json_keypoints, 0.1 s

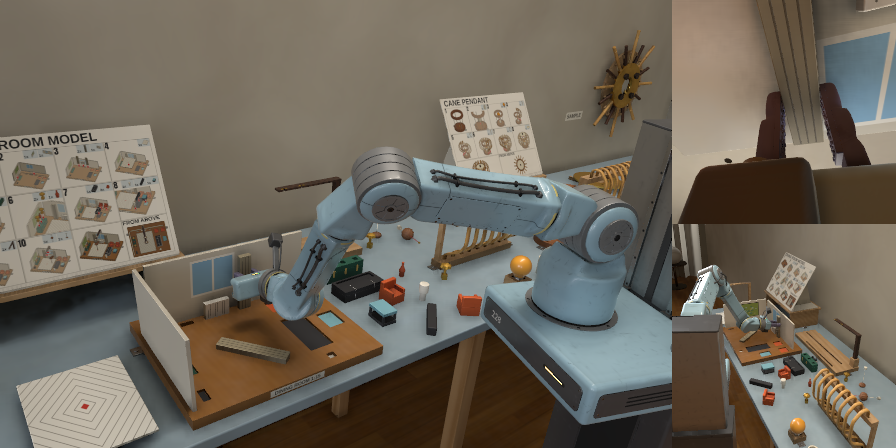R 617 -345 87, 32 -92 -21, 94 33 0, 26. Base. Camera 794 752 702, -29 -87 -40, -96 29 7
{"arm": {"points": [578.3, -234.3, 112.3, 594.8, -352.8, 87.1, 638.8, -337.6, 87.2]}, "base": [0.0, 0.0, 0.000]}

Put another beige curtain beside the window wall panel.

{"arm": {"points": [578.3, -234.3, 111.2, 589.9, -354.5, 86.1, 643.5, -335.9, 86.2]}, "base": [-0.2, -0.1, 0.000]}
